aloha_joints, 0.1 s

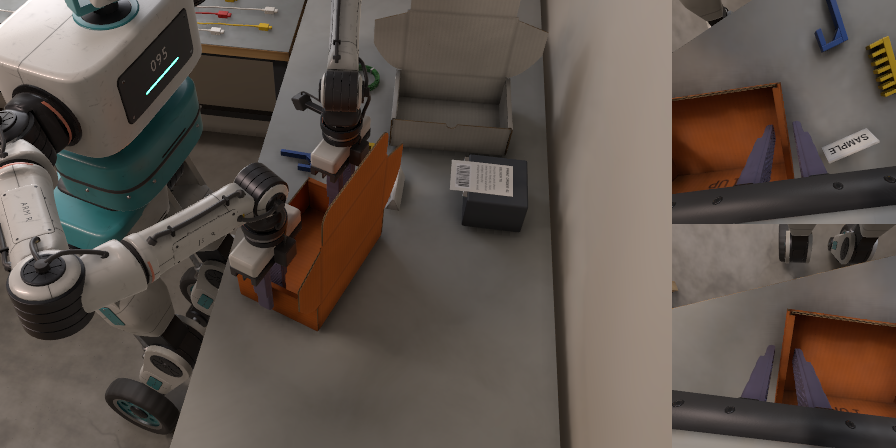R joints 100 45 -102 112 95 -84 74, 419 -181 50, 0 -1 -100, 13 99 -1, 28. L joints 112 16 -116 95 110 -70 64, 449 48 56, 0 0 -100, 11 99 0, 28. Torso joints 340. Base. Camera 761 -732 1040, -24 58 -78, 92 38 0
[1.953, 0.285, -2.018, 1.660, 1.925, -1.221, 1.118, 0.22, 1.752, 0.778, -1.776, 1.957, 1.661, -1.458, 1.288, 0.22, 0.340, 0.000, 0.000, 0.000]

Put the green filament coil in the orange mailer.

[2.040, 0.343, -1.975, 1.672, 1.998, -1.311, 1.078, 0.00, 1.831, 0.801, -1.716, 1.938, 1.753, -1.553, 1.240, 0.00, 0.340, 0.000, 0.000, 0.000]
